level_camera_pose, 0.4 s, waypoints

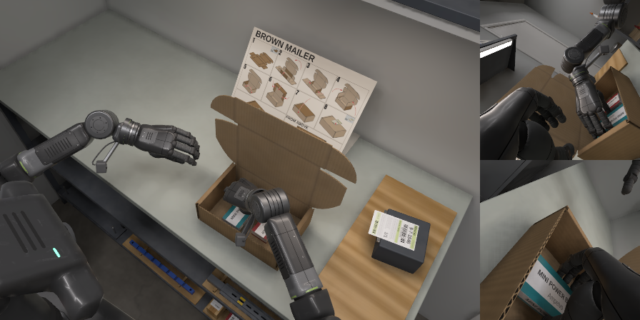R 14 946 567, 17 94 30, -81 -4 58, 55, tips 15 7 125, 21 77 126, 4 77 125, -13 72 122, -28 90 109. L -131 795 613, 62 77 12, -74 54 40, 32, tips 15 -23 124, 21 -70 126, 4 -71 125, -13 -71 121, -27 -73 110. Base. Camera 1832, 1 79 61, 100 -1 0
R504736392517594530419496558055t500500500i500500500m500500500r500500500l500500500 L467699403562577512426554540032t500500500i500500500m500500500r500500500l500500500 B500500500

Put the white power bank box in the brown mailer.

R503736392518594529419497558062t500496500i500505500m500505500r500506500l500504499 L467699403562577512426554541032
